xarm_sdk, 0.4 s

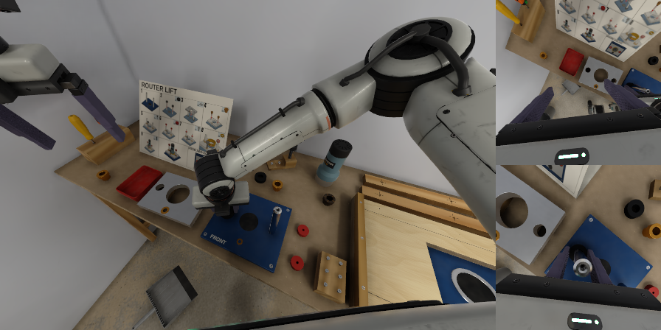R 410 32 35, 26 0 -97, 1 -100 0, 44. L 464 310 296, 21 2 -98, 8 -100 0, 128. Base. Head -6 47. Camera 149 -8 513, 68 -7 -73, -10 -99 0
right.set_servo_cartesian([409.8, 32.0, 35.0, 179.9, -14.8, 0.6])
right.set_gripper_position(292)
left.set_servo_cartesian([464.5, 310.1, 295.7, -179.8, -12.1, 4.8])
left.set_gripper_position(850)
base.move(0.0, 0.0, 0.0)
head.move(-5.9, 46.9)

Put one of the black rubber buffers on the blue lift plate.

right.set_servo_cartesian([409.8, 32.1, 34.8, 179.9, -14.8, 0.6])
right.set_gripper_position(425)
left.set_servo_cartesian([464.4, 310.1, 295.6, -179.8, -12.1, 4.8])
base.move(-0.2, 0.0, 0.0)
